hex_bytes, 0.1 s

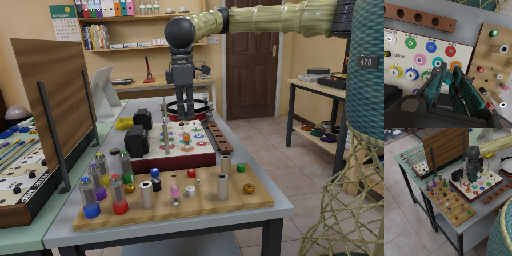R -30 199 712, 1 100 0, 2 0 -100, 17. Base. Camera 361, -2 33 94, 100 6 0

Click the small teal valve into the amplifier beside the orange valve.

7EC7A98A480C7FA81BEA3800800800
